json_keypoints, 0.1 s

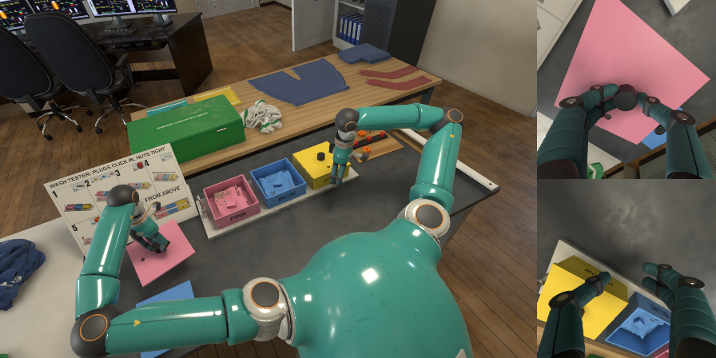R 403 -205 143, -1 0 -100, -60 80 1, 44, tips 0 -31 145, 12 30 147, -12 30 146. L 456 447 122, 0 0 -100, -74 -68 0, 22, tips 0 20 145, 12 -19 147, -12 -19 146. Base. Camera -130 270 850, 66 -25 -71, -44 -90 -9
{"right": {"points": [404.0, -205.5, 263.1, 421.9, -230.9, 142.9, 383.9, -179.7, 143.3], "thumb": [0.0, -30.8, 145.4], "index": [11.5, 30.1, 146.6], "middle": [-11.5, 30.0, 146.5]}, "left": {"points": [455.2, 446.8, 241.8, 439.9, 432.6, 121.7, 471.2, 461.2, 121.8], "thumb": [0.0, 20.4, 145.2], "index": [11.5, -19.0, 146.6], "middle": [-11.5, -19.2, 146.4]}, "base": [0.0, 0.0, 0.000]}

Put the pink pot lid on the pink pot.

{"right": {"points": [404.1, -205.8, 263.1, 422.1, -231.2, 142.8, 384.0, -179.9, 143.3], "thumb": [0.0, -30.7, 145.4], "index": [11.5, 30.6, 146.5], "middle": [-11.5, 30.5, 146.4]}, "left": {"points": [450.5, 417.3, 261.8, 442.1, 406.8, 141.8, 459.7, 428.0, 141.8], "thumb": [0.0, -0.6, 136.2], "index": [11.5, -2.2, 140.6], "middle": [-11.5, -3.3, 140.5]}}
